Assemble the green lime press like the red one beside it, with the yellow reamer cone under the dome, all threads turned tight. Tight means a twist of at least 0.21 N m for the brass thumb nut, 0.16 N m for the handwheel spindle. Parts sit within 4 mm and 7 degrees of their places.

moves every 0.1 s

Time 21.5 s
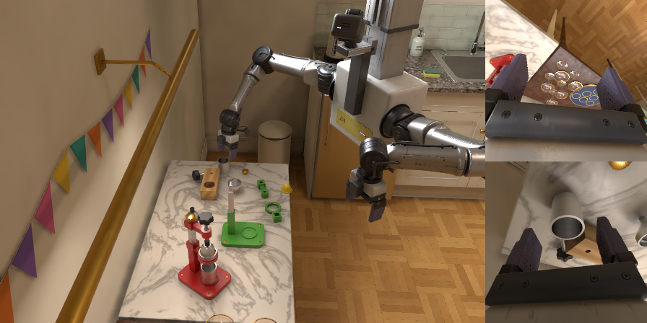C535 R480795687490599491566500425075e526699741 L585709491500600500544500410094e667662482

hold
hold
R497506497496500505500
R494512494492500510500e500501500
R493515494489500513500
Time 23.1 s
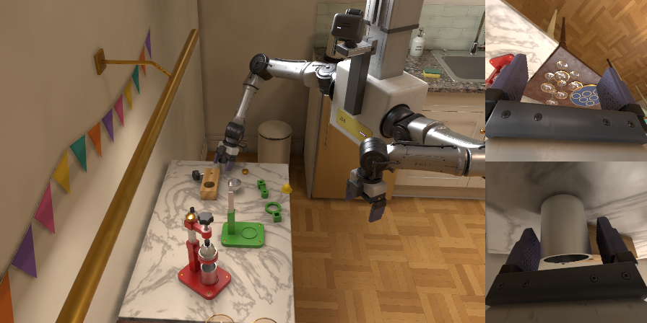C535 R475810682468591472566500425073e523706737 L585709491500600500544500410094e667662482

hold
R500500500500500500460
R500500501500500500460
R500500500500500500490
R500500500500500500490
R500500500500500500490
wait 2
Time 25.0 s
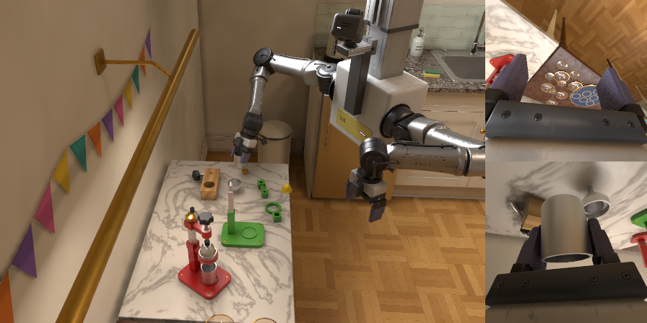C535 R495785662466591474562500421055e527701742 L585709491500600500544500410094e667662482

R521491439500504500500
R515499436499505500500
R510505435499505500500
R506509434500505500500
R503511434500504500500e470521432
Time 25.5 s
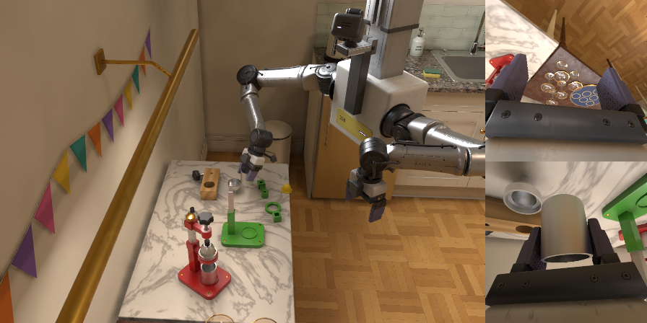C535 R502786626464590477554500416055e508711715 L585709491500600500544500410094e667661482

R502513435500504500500
R501513436500504500500
R502513435500505499500
R502513435499504500500
R502513437499503500500
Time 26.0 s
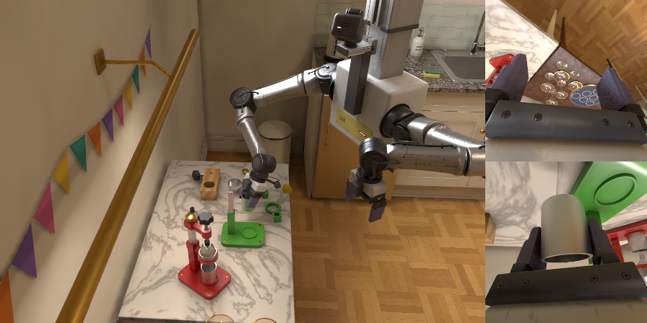C535 R503793592463591480548500412055e501722679 L585709491500600500544500410094e667661482

R501512442500503500500
R501511452500502500500
R501510464
R500511478
R499511487
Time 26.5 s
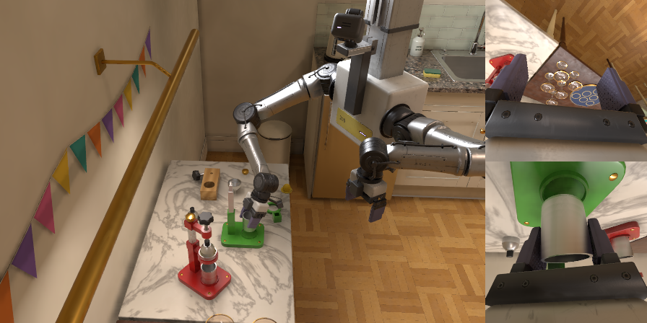C535 R504798573462591481545500411055e504728657 L585709491500600500544500410094e667661482

R499508494
hold
hold
hold
hold
R500505501
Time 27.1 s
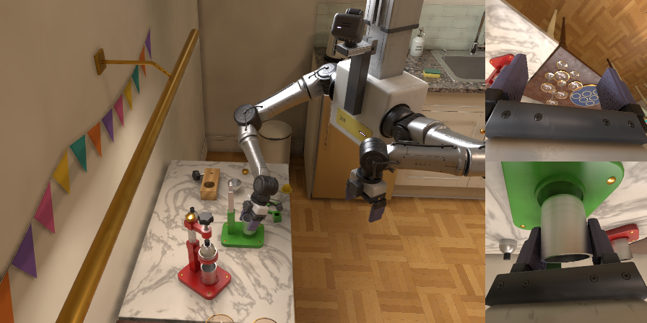C535 R504800571462591481546500411055e505729655 L585709491500600500544500410094e667661482

R500510501
R500511501
R500508500
hold
R500502500
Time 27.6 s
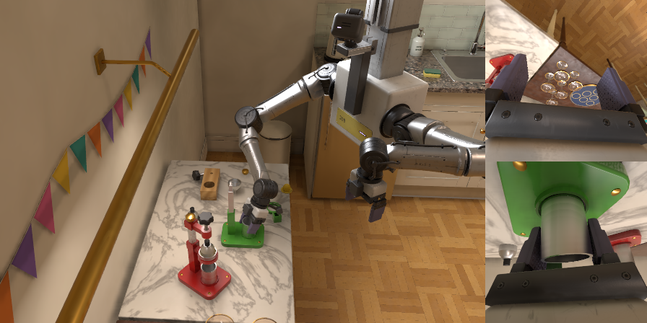C535 R504805572462591481545500411055e506731655 L585709491500600500544500410094e667661482

hold
hold
R500500500500500500521
hold
hold
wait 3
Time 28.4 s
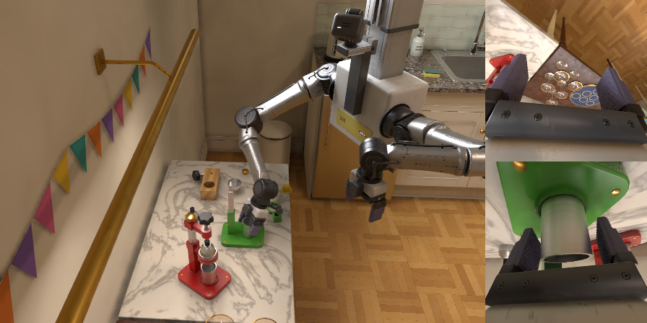C535 R504805571462591481546500411076e506732655 L585709491500600500544500410094e667661482

hold
hold
R500498501
R502491502
R505483503500500500476
R510475506
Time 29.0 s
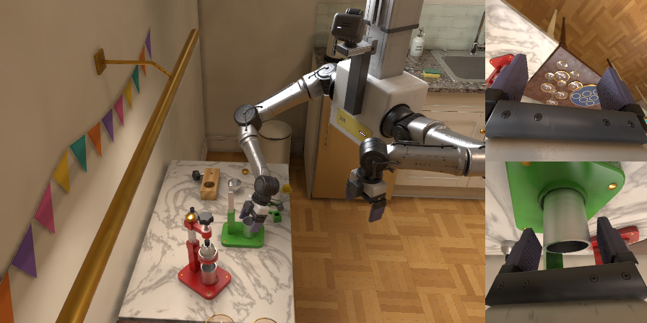C535 R505800573462591480546500411076e505730656 L585709491500600500544500410094e667661482

R516473511500501499500
R528478520502505496500
R538487529504509492500
R546499535505513488500
R549508537505516485500
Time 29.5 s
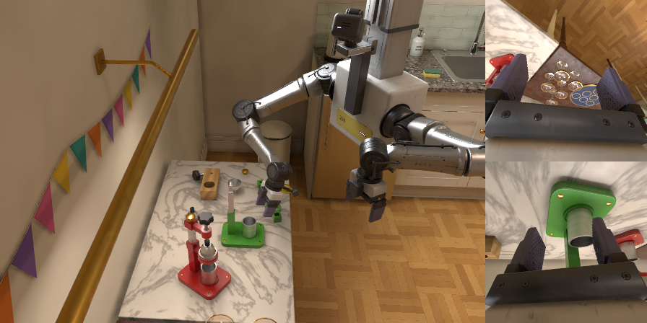C535 R523793586472595490532499405061e503728662 L585709491500600500544500410094e667662482

R546514534505515486500
R539517529504512489500
R529515521502508492500
R519511514501505495500
R509505507
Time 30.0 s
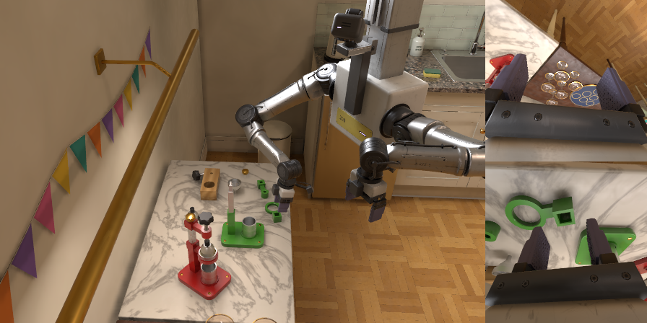C535 R539799598486599497516500401052e507737669 L585709491500600500544500410094e667662482

hold
R500500500
hold
R500501500500500501500
R501504500499500506500
R502508500498500512500
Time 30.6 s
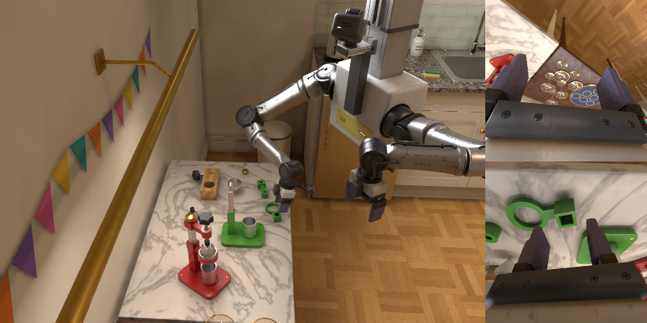C535 R539800598480598497516500401052e507738669 L585709491500600500544500410094e667661482

R502509500498500515500
R501508500497500517500
R500507500497499518500
R501506501497499517500e504503483
R501507501498500517500e501498477
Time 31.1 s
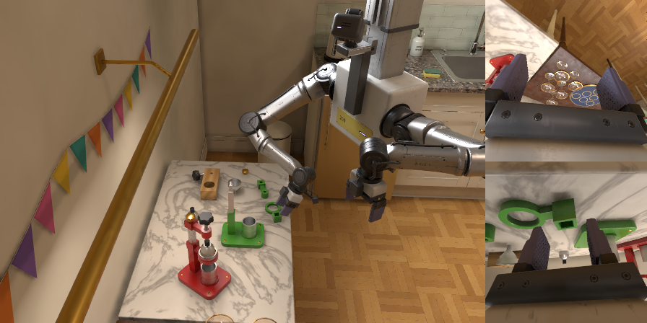C535 R539804598452588492517500401052e510742663 L585709491500600500544500410094e667661482

R500508500498500517500e502497473
R500513499498499512500e503498476
R500518500499499507500e504502486
R498519501e505506494
R497516500
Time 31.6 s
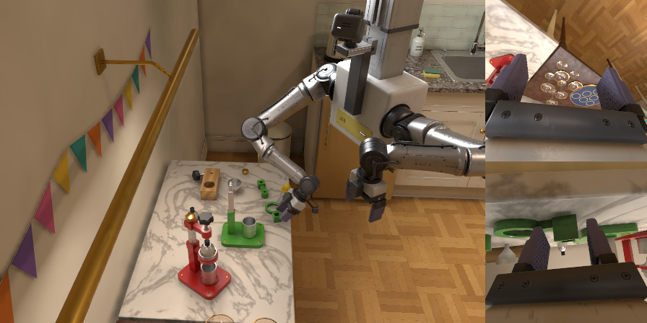C535 R539812598439579489518500402052e512742653 L585709491500600500544500410094e667662482

R498510500
hold
R500500500
R499499500500500500460
R499500500499500500460
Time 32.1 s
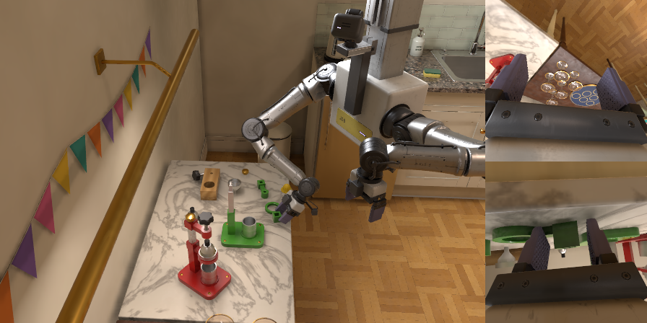C535 R538814598439579489518500402051e513743654 L585709491500600500544500410094e667662482

R500500500500500500460
R501500500500500500460
R500500499500500500462
hold
R500500500
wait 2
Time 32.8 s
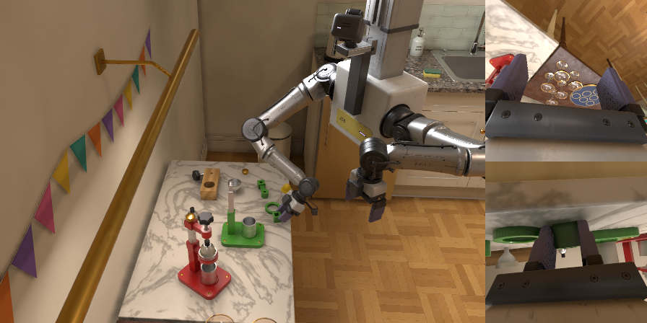C535 R539814598439579489518500402032e513743654 L585709491500600500544500410094e667662482

R499490500
R498480499500501500500
R492469494500504500500e489477490
R486464488500508500500e487468482
R478457481500516500500e486457472
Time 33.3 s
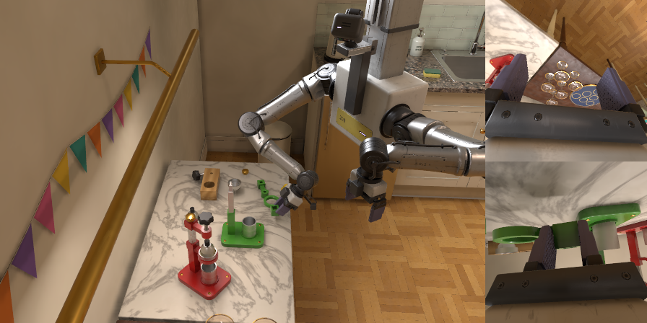C535 R535801595439579494510500400032e509734650 L585709491500600500544500410094e667661482

R473454478500525501500e489450464
R472454478501531501500e493453466
R474457479501533500500e497456470
R477461482500534500500e499455473
R478462483500534501500e502452472
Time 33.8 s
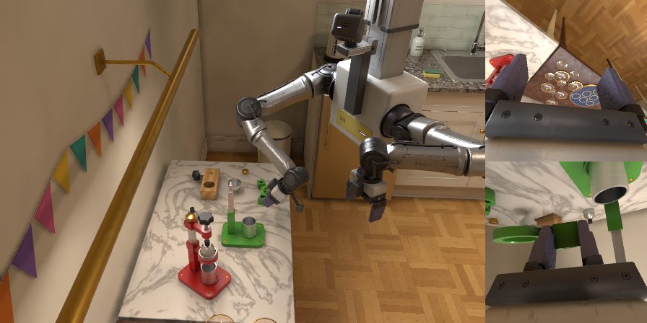C535 R522779585445579528455500411032e505711635 L585709491500600500544500410094e667661482

R479463483500533501500e505455474
R479464483500533500500e507457477
R479464483500534500500e508462480
R478464484501534500500e509470483
R477463484501533500500e509475486
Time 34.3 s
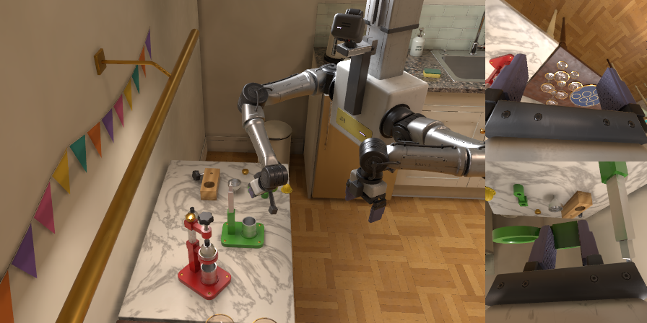C535 R512763577468579553415500448032e509691624 L585709491500600500544500410094e667662482

R474461484500532500500e509478487
R468462486500532500500e508486488
R463464490500530500500e509487488
R463471495500523500500e508491490
R468481499500515501500
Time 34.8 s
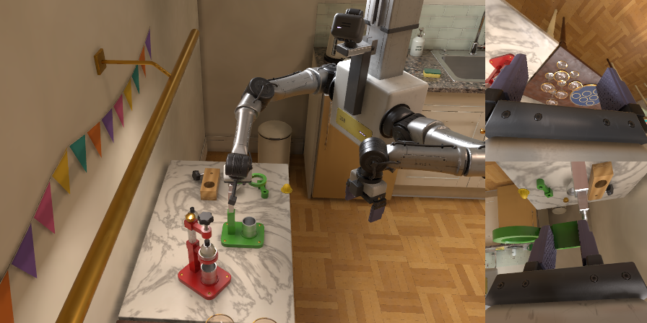C535 R494743570501579561400500502032e513683618 L585709491500600500544500410094e667662482

R478493501
R486501501501502500500
R493503500
hold
hold
hold
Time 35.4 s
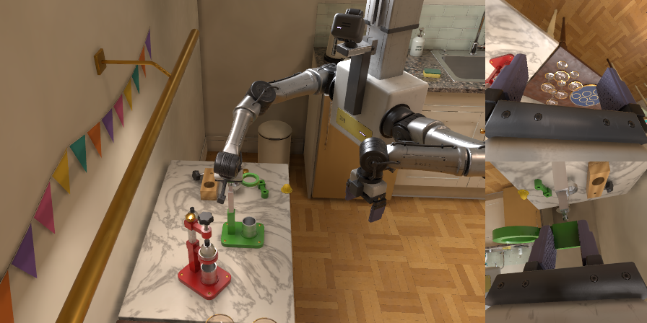C535 R488743570503579562400500505032e514685616 L585709491500600500544500410094e667662482

R500509500
R500519500500500499500
R500526500
R500526500
R500522500
